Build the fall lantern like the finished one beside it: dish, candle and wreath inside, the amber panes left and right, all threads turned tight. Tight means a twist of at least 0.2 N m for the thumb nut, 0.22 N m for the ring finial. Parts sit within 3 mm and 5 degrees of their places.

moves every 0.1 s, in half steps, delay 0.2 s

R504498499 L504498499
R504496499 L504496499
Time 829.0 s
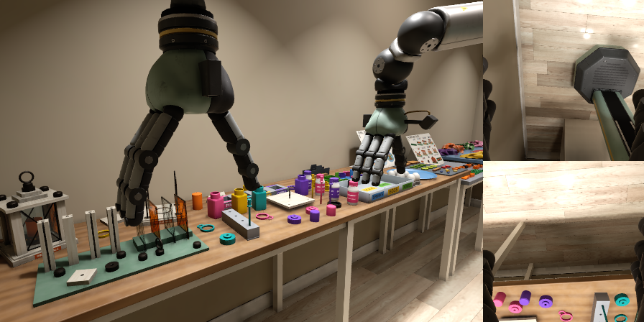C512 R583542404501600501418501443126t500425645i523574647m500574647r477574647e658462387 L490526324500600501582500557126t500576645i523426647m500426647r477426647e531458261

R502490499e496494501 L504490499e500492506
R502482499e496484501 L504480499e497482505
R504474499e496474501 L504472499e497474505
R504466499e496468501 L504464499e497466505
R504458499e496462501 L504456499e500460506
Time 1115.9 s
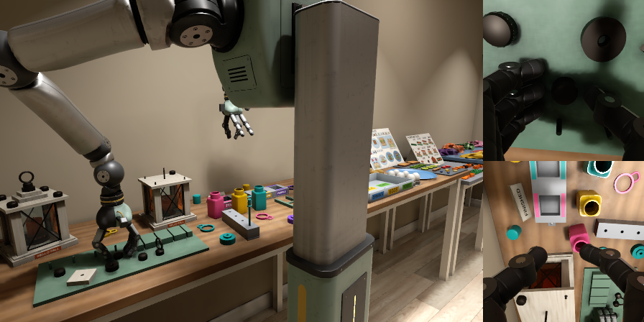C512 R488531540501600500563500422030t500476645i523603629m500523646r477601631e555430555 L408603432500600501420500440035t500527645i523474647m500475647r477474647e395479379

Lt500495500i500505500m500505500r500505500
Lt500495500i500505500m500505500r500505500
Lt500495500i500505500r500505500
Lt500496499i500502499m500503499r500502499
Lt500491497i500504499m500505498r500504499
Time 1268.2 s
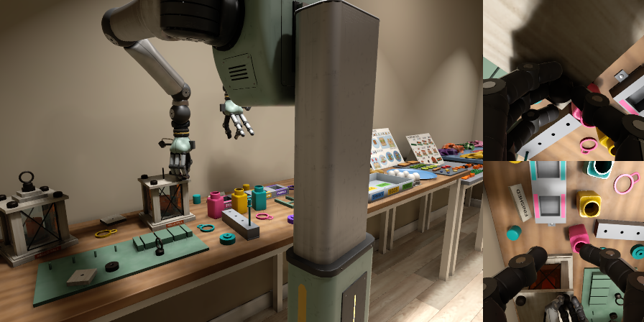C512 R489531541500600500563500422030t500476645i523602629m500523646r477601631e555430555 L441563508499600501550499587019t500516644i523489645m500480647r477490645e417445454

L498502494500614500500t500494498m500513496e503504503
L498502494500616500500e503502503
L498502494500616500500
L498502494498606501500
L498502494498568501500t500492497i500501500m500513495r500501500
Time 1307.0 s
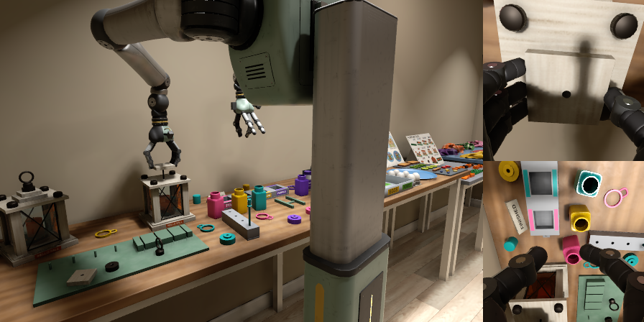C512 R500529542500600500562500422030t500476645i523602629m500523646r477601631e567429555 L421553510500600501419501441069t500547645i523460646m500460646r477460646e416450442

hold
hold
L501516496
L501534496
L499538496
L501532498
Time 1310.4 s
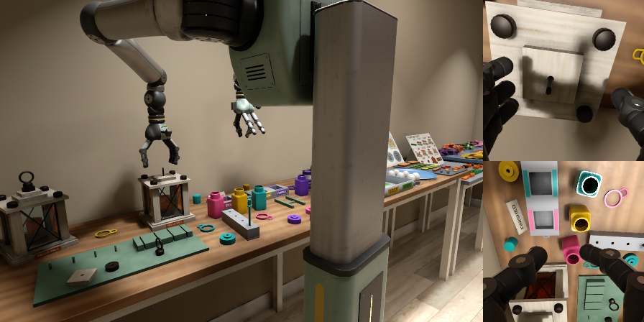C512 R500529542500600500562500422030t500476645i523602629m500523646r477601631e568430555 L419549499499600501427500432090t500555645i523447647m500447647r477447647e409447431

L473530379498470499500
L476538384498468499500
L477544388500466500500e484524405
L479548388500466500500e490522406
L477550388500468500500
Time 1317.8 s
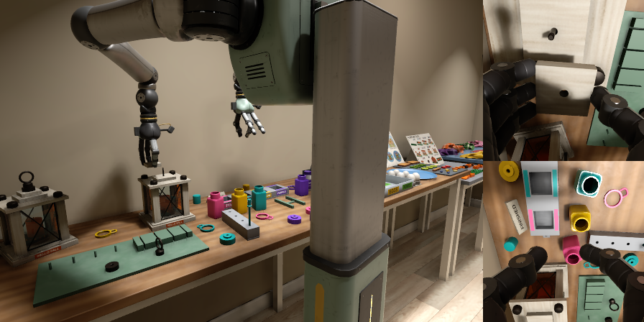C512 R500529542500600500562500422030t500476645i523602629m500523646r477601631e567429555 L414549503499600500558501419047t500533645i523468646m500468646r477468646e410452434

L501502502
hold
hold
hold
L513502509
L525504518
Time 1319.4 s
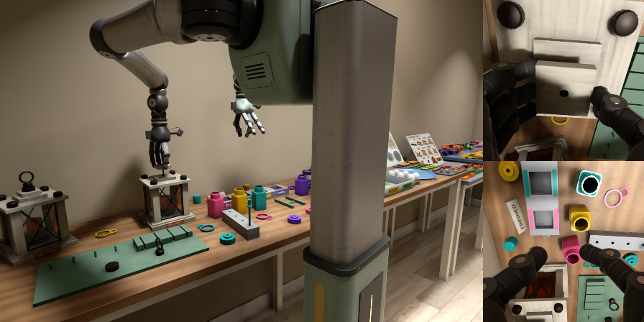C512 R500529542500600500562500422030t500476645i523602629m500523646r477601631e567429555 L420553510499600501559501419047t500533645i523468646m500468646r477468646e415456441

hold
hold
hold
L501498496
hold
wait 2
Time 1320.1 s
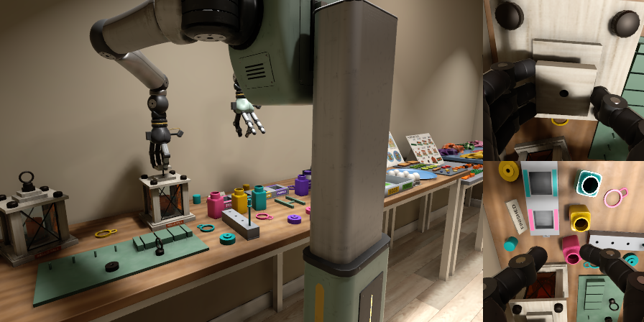C512 R500529542500600500562500422030t500476645i523602629m500523646r477601631e567429555 L420554510499600501559501419047t500533645i523468646m500468646r477468646e415456441

L499510496
L499522496
L501526498
L501522498
L501516498
L501512496
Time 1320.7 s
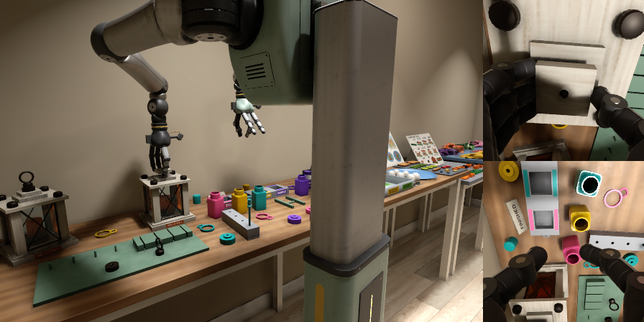C512 R500529542500600500562500422030t500476645i523602629m500523646r477601631e567429555 L420558510499600501559501419047t500533645i523468646m500468646r477468646e415459442

hold
hold
L501498498
hold
Lt500492498i500505499m500504499r500505499
Lt500497500i500502500m500502500r500502500
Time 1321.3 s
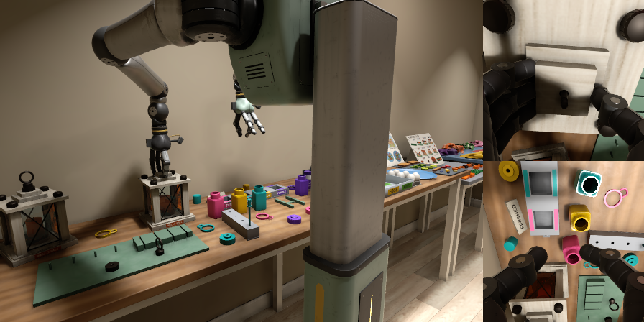C512 R500529542500600500562500422030t500476645i523602629m500523646r477601631e567429555 L420561510499600501559501419048t500534645i523468646m500468646r477468646e415460442

Lt500501500i500499500m500499500r500499500
hold
Lt500501500i500499500m500499500r500499500
Li500499500m500499500r500499500
Lt500503500i500497500m500497500r500497500
Lt500507500i500493500m500493500r500493500
Lt500508500i500493500m500493500r500493500
Lt500506500
Lt500503500i500497500
hold
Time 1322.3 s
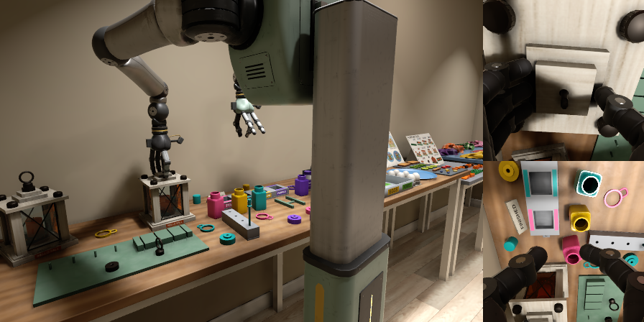C512 R500529542500600500562500422030t500476645i523602629m500523646r477601631e567429555 L420561510499600501559501419062t500541645i523461647m500461647r477461647e415460442

L501496498m500499500
L501474498e501482504
L500452494e495470497
L497442472500502500500e483464475
L496448443500506500500e473458453
L491474411500510500500e466458432
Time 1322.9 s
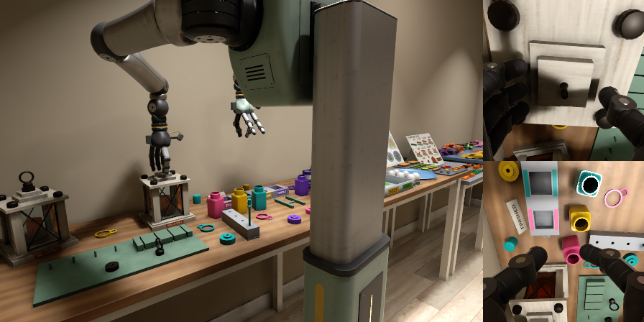C512 R500529542500600500562500422030t500476645i523602629m500523646r477601631e568430555 L420554509499600501558501419065t500543645i523459646m500459646r477460647e413454439

L489500387500514500500
L487520379499516498500
L487532379499516498500
L489540385500516500500
L489546387500516500500
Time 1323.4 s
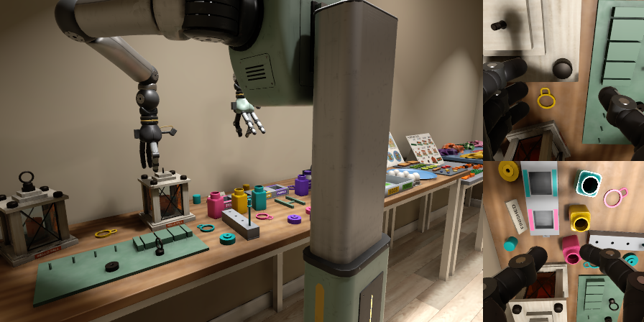C512 R500529542500600500562500422030t500476645i523602629m500523646r477601631e568430555 L417552483499600501549501413066t500543645i523459646m500459646r477460647e403450414

L491552393500516500500
L491558395498516501500
L489562395498516501500
L490562397500514500500
L491564395500514500500
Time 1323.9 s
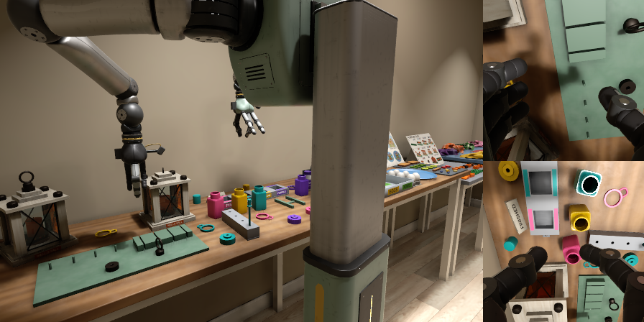C512 R500529542500600500562500422030t500476645i523602629m500523646r477601631e568430555 L414567454499600501535501406066t500543645i523459646m500459646r477460647e400457390

L492562397500516500500
L491558401500516500500e521534420
L492554407500514500500
L493544425500510500500
L497530449500508500500
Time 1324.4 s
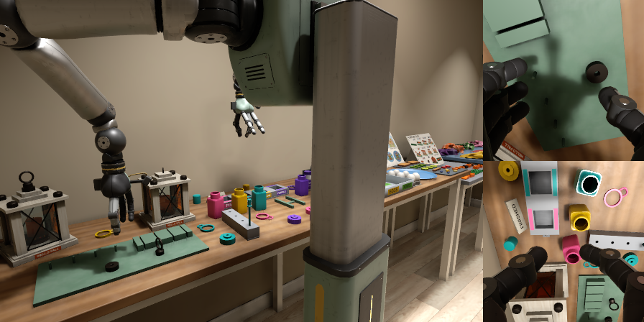C512 R500529542501600500562500422030t500476645i523602629m500523646r477601631e567430555 L411584427500600501521501402066t500543645i523459646m500459646r477460647e405465367

L500514475
hold
hold
hold
hold
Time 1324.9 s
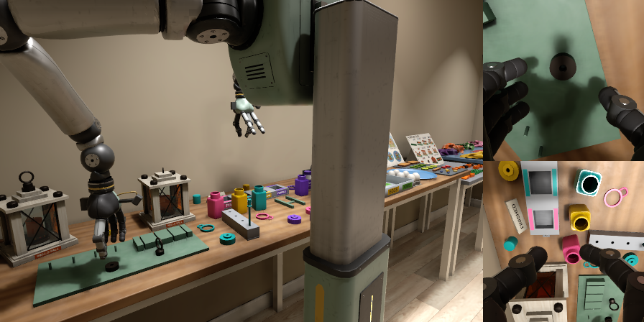C512 R500529542501600500562500422030t500476645i523602629m500523646r477601631e567430555 L410590418500600501517501401066t500543645i523459646m500459646r477460647e406466363

hold
hold
L503498503
hold
hold
hold
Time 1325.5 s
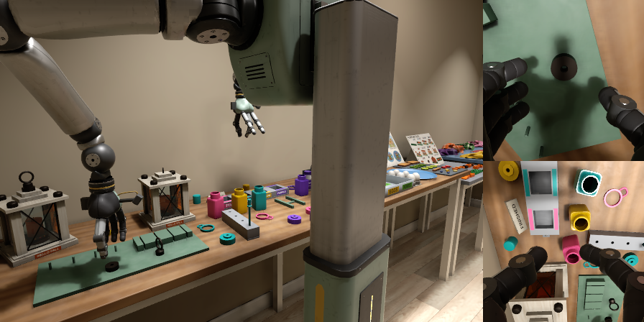C512 R500529542501600500562500422030t500476645i523602629m500523646r477601631e567430555 L410590419500600501517501401066t500543645i523459646m500459646r477460647e406466363

hold
L503510497t500497500i500504500m500504500r500504500
L503524497t500495500i500505500m500505500r500505500
L504532499i500505500m500505500r500505500e499524513
L504532501t500495500i500505500m500505500r500505500e501526510
L504534499t500495500i500505500m500505500r500505500e499522513
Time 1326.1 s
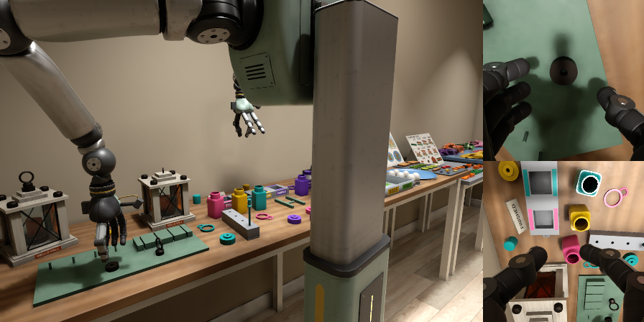C512 R500529542501600500562500422030t500476645i523602629m500523646r477601631e567430555 L410594418500600501517501401059t500539645i523463647m500463647r477463647e406469365

L502532499t500497500i500501500m500501500r500502500e497518519
L504528499t500487497i500506499m500506499r500506499
L504522499t500498500i500502500m500502500r500501500
L504512499t500493499i500504500m500504500r500504500
Lt500503501i500499501m500499501r500499501
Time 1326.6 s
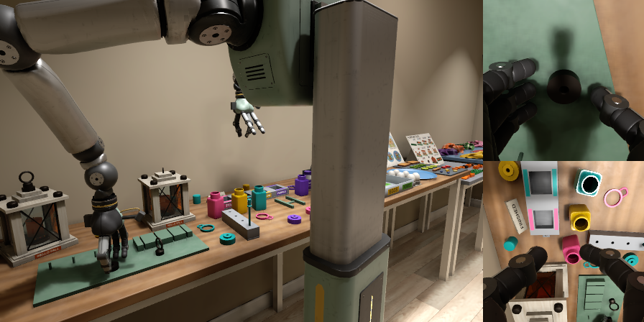C512 R500529542501600500562500422030t500476645i523602629m500523646r477601631e567430555 L410603418500600501517501401044t500531644i523469646m500469646r477469646e406474368

Li500499500m500499500r500499500
hold
Lt500498500i500502500m500502500r500502500
Lt500494500i500506500m500506500r500506500
Lt500490500i500509500m500509500r500510500
Lt500489500i500511500m500511500r500512500
Lt500498500i500501500m500501500r500501500
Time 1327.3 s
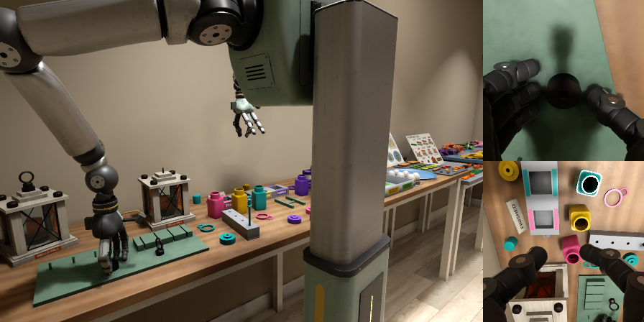C512 R500529542501600500562500422030t500476645i523602629m500523646r477601631e567430555 L410603418500600501517501401038t500528645i523473647m500473647r477473647e406474369

Lt500495498i500502499m500503499r500502499
Lt500492497i500503499m500505498r500502499
Lt500490497r500504499
L502494499i500504499m500507498r500504499
L502474501t500492498i500503499m500509498r500503499
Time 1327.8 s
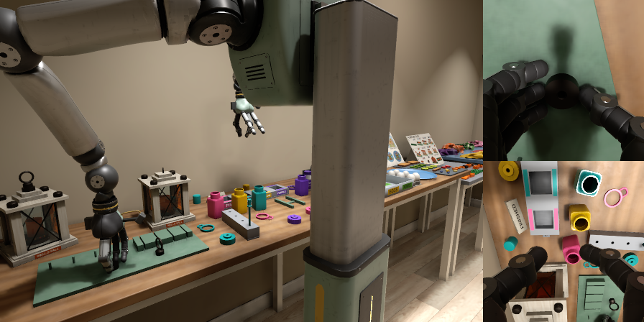C512 R500529542501600500562500422030t500476645i523602629m500523646r477601631e567430555 L410603418500600501517501401029t500522644i523479646m500475647r477480646e406474369

L502450508500502500500i500503499m500510498r500503499
L503434536500506500500i500502500m500511498
L505426567500512500500
L507426589500516500500r500501500e480478559
L507428597498516501500
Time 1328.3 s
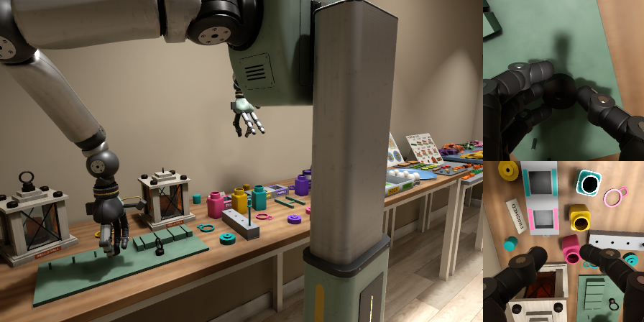C512 R500529541501600500562500422030t500476645i523602629m500523646r477601631e567430555 L411590426500600501512501401029t500521644i523483645m500474647r477483645e405469369

L508426601498516501500
L508426601500516500500
L509428597500516500500
L508428595500516500500
L507428599500516500500i500501500m500512497e498466596
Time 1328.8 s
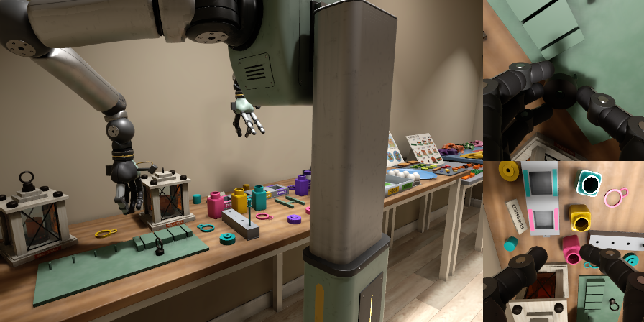C512 R500529542501600500562500422030t500476645i523602629m500523646r477601631e567430555 L412571452500600501497501400029t500521644i523483645m500474647r477484645e401463388

L506432602500516500500
L505440608500516500500
L509448613500516500500e520468608
L509458613500518500500e530458614
L507466614501518502500
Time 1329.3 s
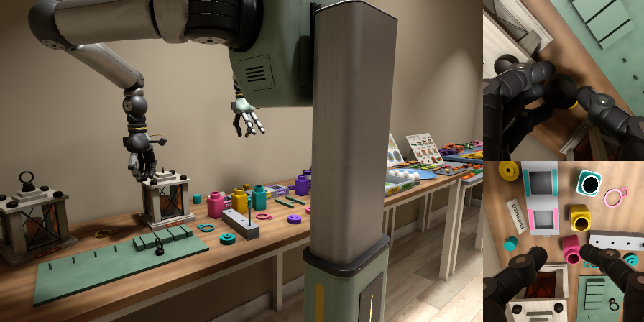C512 R500529542501600500562500422030t500476645i523602629m500523646r477601631e568430555 L414554481500600501482501402029t500521644i523484645m500475647r477484645e403455414

L506476612501516502500
L507486599500514500500
L507496573502510499500
L503502543502506501500
L501502518
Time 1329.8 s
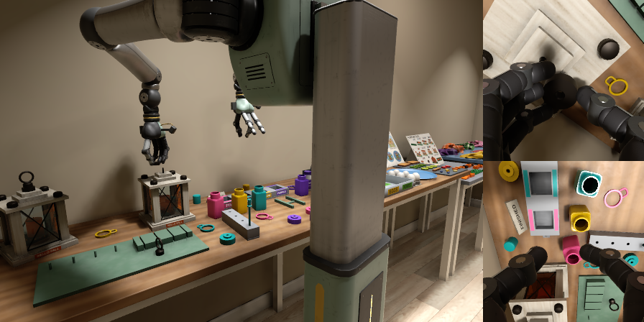C512 R500529542500600500562500422030t500476645i523602629m500523646r477601631e567430555 L416549509500600500468500405029t500521644i523484645m500475647r477484645e414451439

L500500506
L500500500
hold
hold
hold
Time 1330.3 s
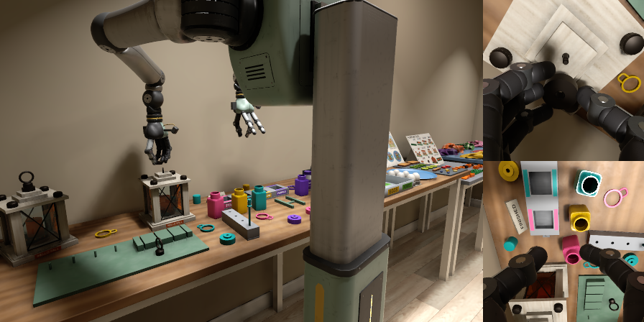C512 R500529542500600500562500422030t500476645i523602629m500523646r477601631e568430555 L416549512499600501467501406029t500521644i523484645m500475647r477484645e416452442

hold
L501498496
L500498494
Lt500493499m500513496r500501500
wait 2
L513502493
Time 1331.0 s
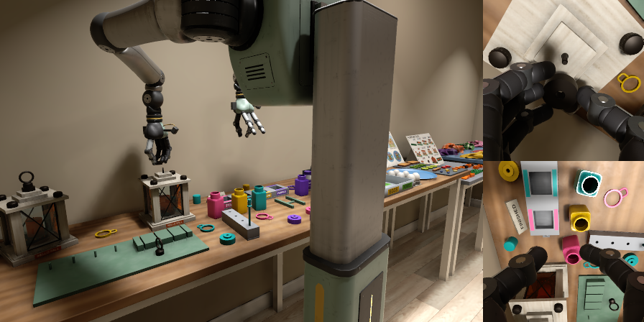C512 R500529542500600500562500422030t500476645i523602629m500523646r477601631e568430555 L416549512499600501467501405029t500521645i523484645m500475647r477484645e415452442

L523506486
L525506483
L521504486
L514506492
L507506496
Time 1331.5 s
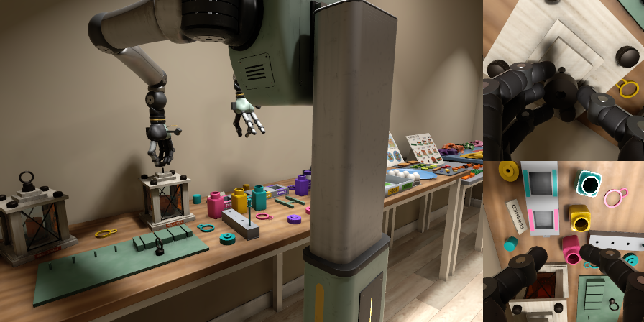C512 R500529542500600500562500422030t500476645i523602629m500523646r477601631e568430555 L420551510499600501467501405029t500522645i523484645m500475647r477484645e414452440

L501506498
L499508498
L501508498
L501506498
L501504498
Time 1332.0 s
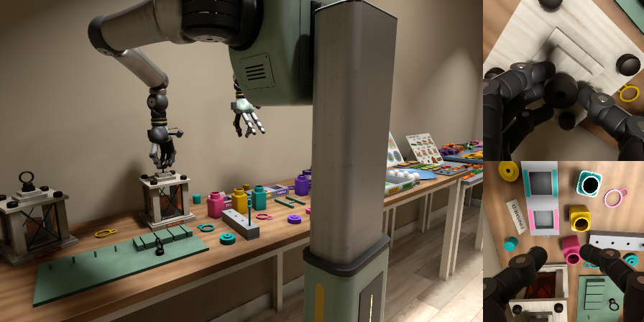C512 R500529542500600500562500422030t500476645i523602629m500523646r477601631e568430555 L421553509499600501467501405029t500522645i523484645m500475647r477484645e414454440

hold
hold
hold
L501506496e504500507
L501516496
L501518498
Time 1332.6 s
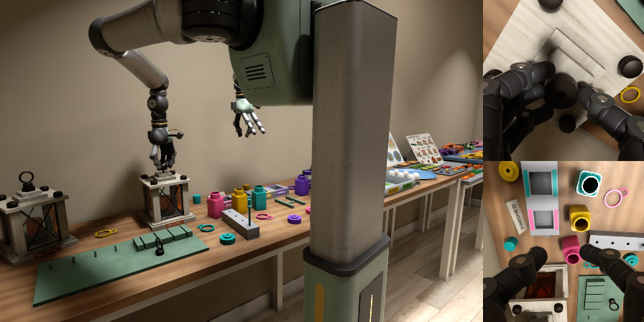C512 R500529542500600500562500422030t500476645i523602629m500523646r477601631e567429555 L421554509499600501467501405029t500522645i523484645m500475647r477484645e415454441

L501516496
L499506498
Lt500491497i500501500m500513497r500501500
hold
hold
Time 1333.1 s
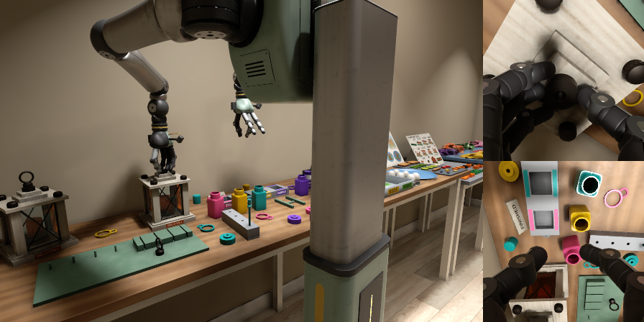C512 R500529542500600500562500422030t500476645i523602629m500523646r477601631e567429555 L421558509499600501467501406028t500522645i523484645m500476647r477485645e415456441

Lt500493498m500510498
Lt500498499m500503499
Lt500501500i500499500m500499500r500499500
hold
Lt500501500i500498500r500498500
Lt500501500i500498500m500499500r500498500
Lt500504500i500496500m500497500r500496500
Lt500508500i500491501m500493500r500491501
Lt500513500i500487501m500488500r500487501
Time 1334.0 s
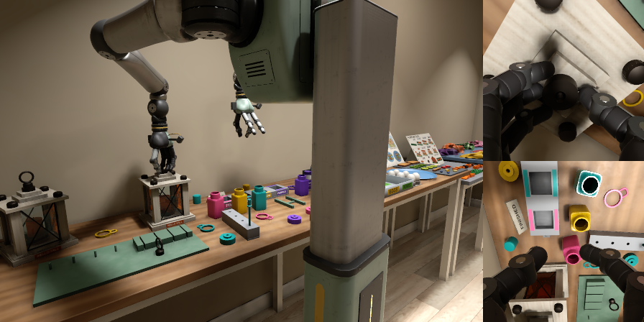C512 R500529542500600500562500422030t500476645i523602629m500523646r477601631e567429555 L421558509499600501467501405033t500524645i523482645m500473647r477483645e415456441

Lt500513499i500488501m500488499r500488501
Lt500509500m500490500r500492501
Lt500502500
L501494498t500498500m500502500
L501474498m500505500r500499500
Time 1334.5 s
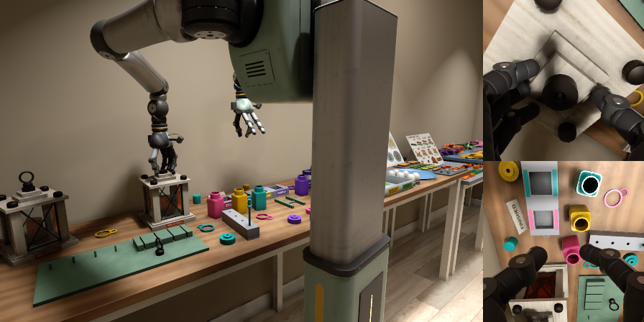C512 R500529542500600500562500422030t500476645i523602629m500523646r477601631e567429555 L421558509499600501467501405059t500537645i523469646m500460646r477469646e415456441

L501452498m500507500
L499446498
L501452498m500504500e502468501
L501470498e506472507
Le503490505
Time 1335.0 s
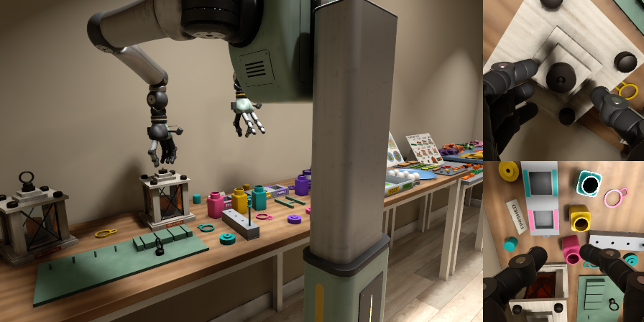C512 R500529542500600500562500422030t500476645i523602629m500523646r477601631e567429555 L421548509499600501467501405050t500534645i523469646m500466647r477468646e414450440

hold
hold
Li500499501r500499500
Lt500506502i500489502m500495502r500490502
Lt500519504i500467501m500481503r500470502
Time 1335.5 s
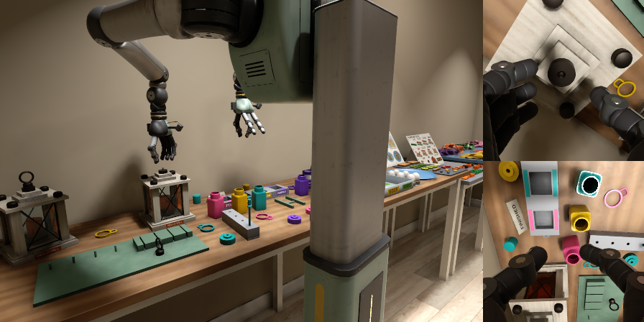C512 R500529542500600500562500422030t500476645i523602629m500523646r477601631e567429555 L421547509499600501467501405049t500534645i523468646m500467647r477468646e414448440

Lt500533503i500448493m500467502r500446493
Lt500533500i500440481m500465499r500440481
Lt500527497i500458482m500475497r500459483
Lt500517496i500479487r500480488
Lt500509497i500492494r500491493
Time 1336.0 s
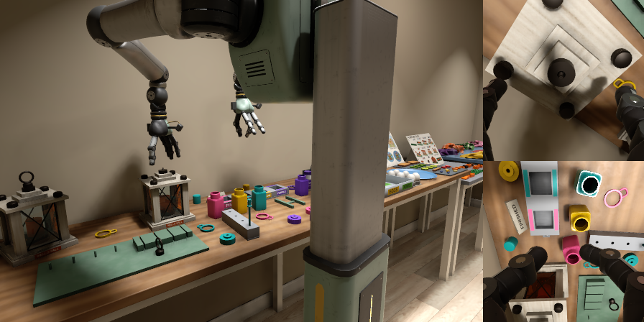C512 R500529542500600500562500422030t500476645i523602629m500523646r477601631e567429555 L421547509499600501467501405119t500567648i523405635m500431648r477406636e414448440

Lt500504498m500498499
L502498493t500499499m500501499
L507500471500506500500t500496499m500505499
L513504445500512500500t500492500m500508500
L517508415500516500500t500490500m500510500
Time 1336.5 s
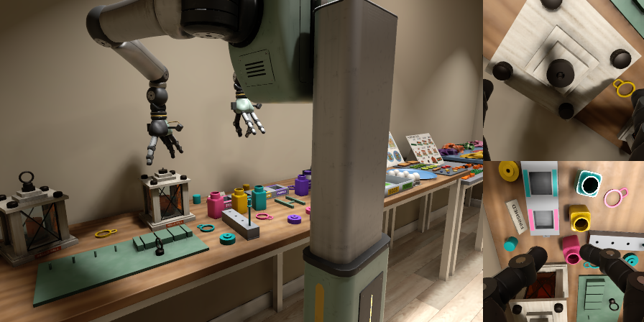C512 R500529542500600500562500422030t500476645i523602629m500523646r477601631e567429555 L421547507499600501466501406126t500573645i523397629m500429647r477398629e413448438

L522510393501520498500t500489500m500510500
L527518381501522498500t500491500m500511500e465504414
L528526379502524499500t500493500m500511500e471508414
L529532381500524500500t500494500m500511500e476514417
L527540388499524498500t500494499m500511500e481520420
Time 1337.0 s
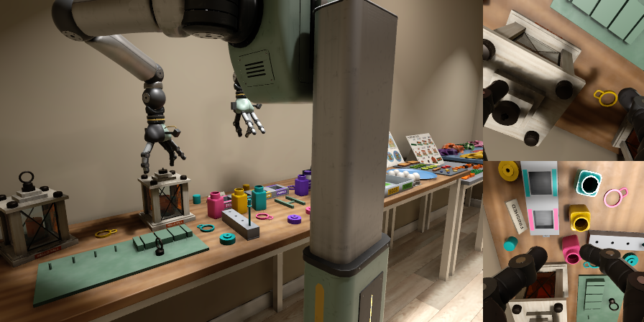C512 R500529542500600500562500422030t500476645i523602629m500523646r477601631e567429555 L427552480500600502449502414098t500560646i523397629m500444647r477398629e404449416

L524560394499524498500t500493499m500511500e486532431
L522574410501524498500t500493499m500512500e493540440
L520584412501524498500t500492500m500512500e498548447
L520586416502524499500t500491500m500512500e501550450
L520584418502522499500t500491500m500511500e508564442
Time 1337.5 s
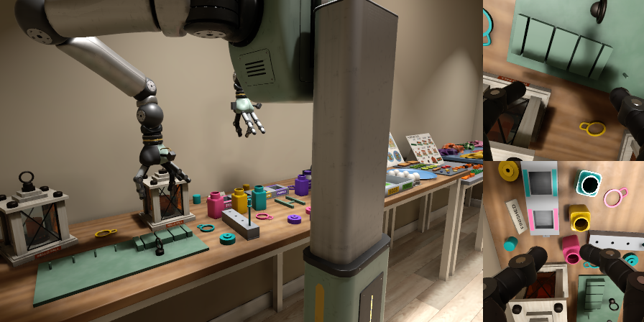C512 R500529542500600500562500422030t500476645i523602629m500523646r477601631e567429555 L433569453502600503431503428073t500551645i523397629m500461647r477398629e401458397

L519574429502520499500t500491500m500505500e509556446
L513558447500514500500t500491500m500505500
L508542467500510500500t500491500
L505522486t500489500
L503506497t500497500m500505499
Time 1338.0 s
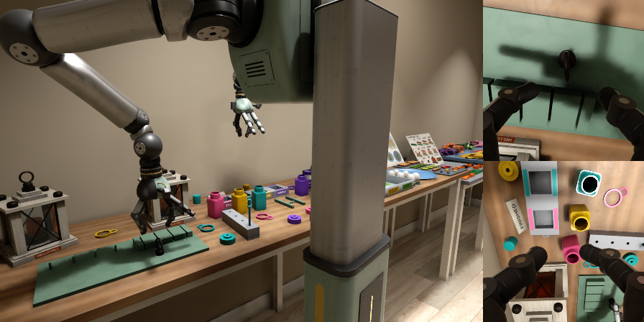C512 R500529542500600500562500422030t500476645i523602629m500523646r477601631e567429555 L436588437502600503420503440051t500540645i523397629m500471647r477398629e402470386

Lt500487498i500503502m500520494r500504503
Lt500498500i500500499m500499500r500499500
Lt500496500i500499499m500495501
hold
L502498501t500499500m500495501
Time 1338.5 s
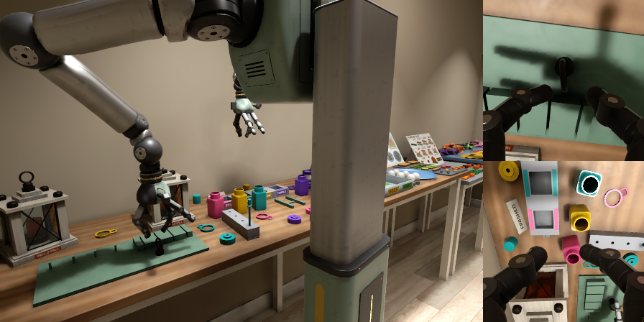C512 R500529542501600500562500422030t500476645i523602629m500523646r477601631e567429555 L437589437502600503420504440036t500531645i523399630m500477646r477398630e402470386

hold
L502498501
hold
hold
hold
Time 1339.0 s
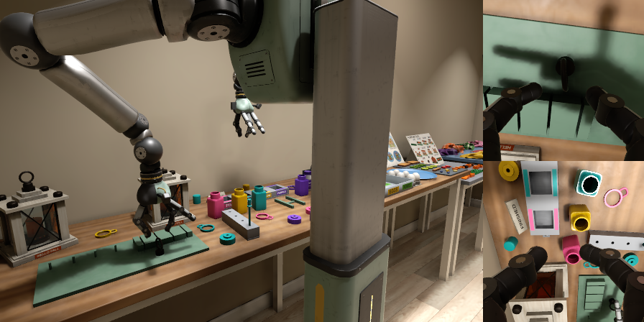C512 R500529542501600500562500422030t500476645i523602629m500523646r477601631e567429555 L437588437502600503420504440040t500530645i523397629m500472647r477397629e402470386

L502518499500502500500e504520499
L501538498500504500500e509536502
L501548498500506500500
L502548499
L503544497500504500500
L503538497500506500500
L502522499
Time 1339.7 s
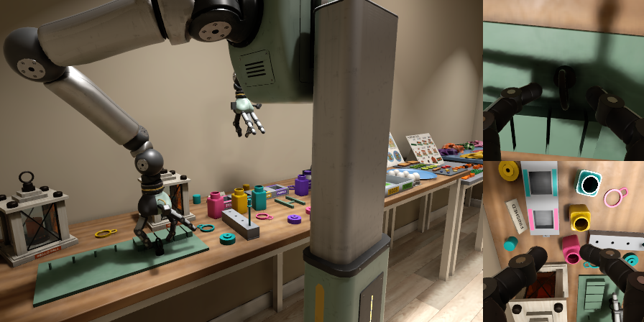C512 R500529542501600500562500422030t500476645i523602629m500523646r477601631e567429555 L437599437503600502418504443040t500530645i523397629m500472647r477397629e404478388

hold
L500498500502500501500
hold
hold
Lt500499500m500502500
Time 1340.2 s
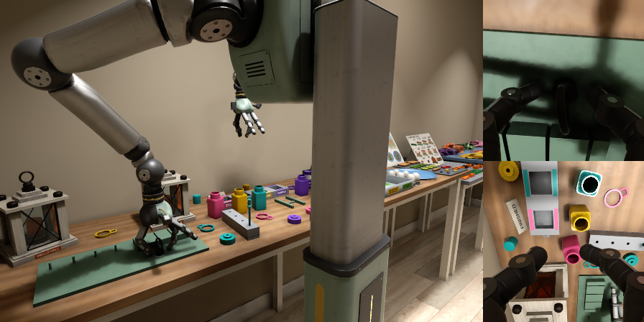C512 R500529542500600500562500422030t500476645i523602629m500523646r477601631e567429555 L437603437502600503417504445040t500530645i523397629m500472647r477397629e404480389

Lt500495500m500505500
Lt500492500m500509500
Lt500489500m500511500
Lt500496500m500502500
Lt500496499i500503502m500507498r500502502
Lt500493498i500506505m500512496r500506505
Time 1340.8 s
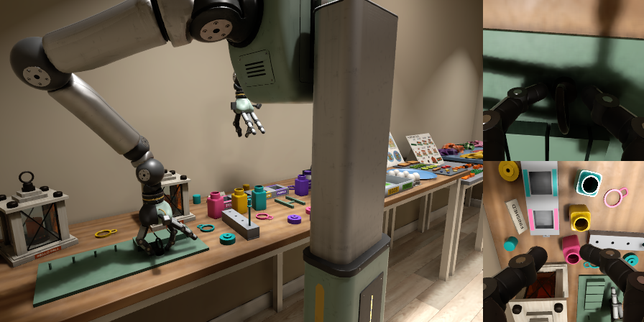C512 R500529542501600500562500422030t500476645i523602629m500523646r477601631e567429555 L437603437502600503417504445024t500523645i523397629m500481647r477397629e404480388

Lt500490497i500506505m500515495
L502494499i500506505r500506505
L502474499t500490497i500506505r500506505
L501448504500496500500i500507505m500513495r500506505
L495426522500476500500i500507504r500507505
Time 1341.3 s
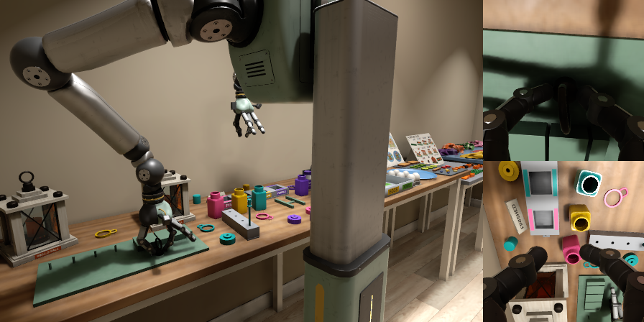C512 R500529542501600500562500422030t500476645i523602629m500523646r477601631e567429555 L437602437502600503416504445020t500521645i523404634m500483646r477403634e404479388

L490412542500456500500i500507504r500506504e490462511
L486402557500440500500i500507504e490458525
L486400566498430501500i500507504r500504502e489456536
L485400568498424501500i500507504r500504502
L483400571500422500500i500507503r500504502
